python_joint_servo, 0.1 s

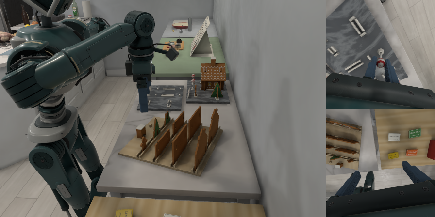R joints 121 70 -98 104 -74 107 -144, 401 -359 385, 0 0 -100, 0 -100 0, 110. L joints 91 85 -116 100 -95 65 -126, 361 479 93, 1 0 -100, -61 79 -1, 21. Torso joints 483. Base. Camera 455 -1082 722, 0 89 -46, 100 -2 -4
right.servo_j([2.109, 1.215, -1.718, 1.822, -1.295, 1.869, -2.507])
right.gripper.move(0.110)
left.servo_j([1.585, 1.488, -2.028, 1.752, -1.653, 1.129, -2.200])
left.gripper.move(0.021)
torso.move(0.483)
base.move(0.000, 0.000, 0.000)

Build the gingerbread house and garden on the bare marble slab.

left.servo_j([1.564, 1.474, -2.036, 1.736, -1.645, 1.101, -2.198])
left.gripper.move(0.017)
